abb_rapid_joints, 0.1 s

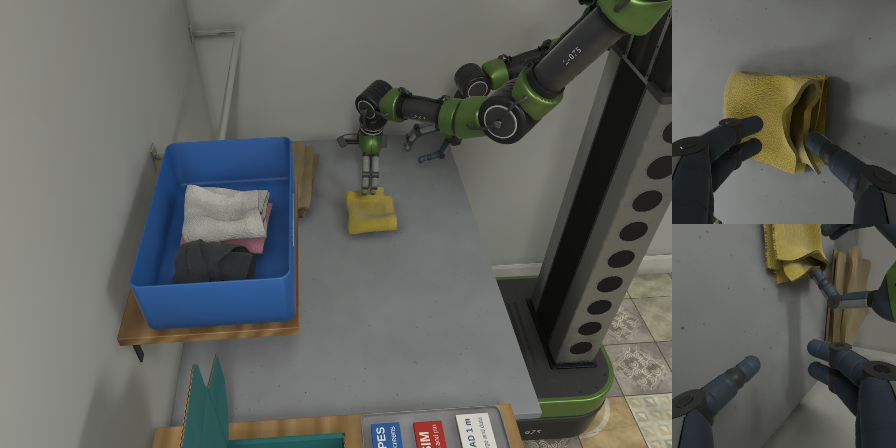R joints -8 -37 113 -1 -67 7, 337 -202 87, 76 1 -64, 64 1 76, 43, tips 0 -31 146, 12 30 147, -12 30 147. L joints -42 23 57 9 -67 128, 476 -95 64, 8 42 -90, 2 -91 -42, 39, tips 0 29 145, 12 -27 146, -12 -28 146. Torso joints 722. Base. Camera 574 1041 1001, -1 -73 -68, -100 4 -3
T_ROB_R: MoveAbsJ [-7.9,-36.5,113.4,-1.3,-67.0,7.4], vmax, fine, tool0;
T_ROB_R: g_MoveTo 43.4;
T_ROB_R: Set_thumb [0.0,-30.8,145.6];
T_ROB_R: Set_index [11.5,29.7,146.8];
T_ROB_R: Set_middle [-11.5,29.7,146.7];
T_ROB_L: MoveAbsJ [-42.5,22.6,57.5,9.1,-66.7,128.1], vmax, fine, tool0;
T_ROB_L: g_MoveTo 39.1;
T_ROB_L: Set_thumb [0.0,28.7,145.2];
T_ROB_L: Set_index [11.5,-27.3,146.4];
T_ROB_L: Set_middle [-11.5,-27.6,146.3];
Set_torso [721.9];
Set_base [0.0,0.0,0.0];

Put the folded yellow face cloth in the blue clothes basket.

T_ROB_R: MoveAbsJ [-7.9,-36.5,113.4,-1.3,-67.0,7.5], vmax, fine, tool0;
T_ROB_R: g_MoveTo 43.7;
T_ROB_R: Set_thumb [0.0,-30.2,145.6];
T_ROB_R: Set_index [11.5,30.0,146.8];
T_ROB_R: Set_middle [-11.5,29.6,146.7];
T_ROB_L: MoveAbsJ [-35.4,12.0,77.9,19.4,-71.3,120.2], vmax, fine, tool0;
T_ROB_L: g_MoveTo 44.6;
T_ROB_L: Set_thumb [0.0,32.0,145.2];
T_ROB_L: Set_index [11.5,-30.8,146.4];
T_ROB_L: Set_middle [-11.5,-31.1,146.3];
